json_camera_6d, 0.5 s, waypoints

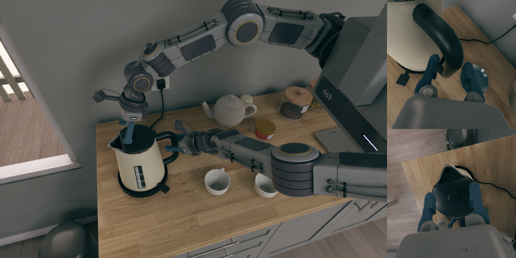R -197 3 683, -35 74 58, -35 -68 65, 65. L -65 47 802, -72 7 69, 52 -60 61, 45. Base. Camera 755, 3 -70 -72
{"right": {"position": [-0.197, 0.003, 0.683], "rotation": [-0.869, -0.017, -0.495, -0.355, -0.676, 0.646], "gripper": 0.065}, "left": {"position": [-0.065, 0.047, 0.802], "rotation": [-0.458, -0.794, -0.400, 0.516, -0.604, 0.608], "gripper": 0.045}, "base": [0.000, 0.000, 0.000]}

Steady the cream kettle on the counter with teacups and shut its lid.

{"right": {"position": [-0.152, -0.059, 0.643], "rotation": [-0.901, 0.065, -0.429, -0.355, -0.679, 0.642], "gripper": 0.072}, "left": {"position": [0.003, 0.039, 0.734], "rotation": [-0.459, -0.794, -0.399, 0.516, -0.603, 0.608], "gripper": 0.066}, "base": [0.000, 0.000, 0.000]}
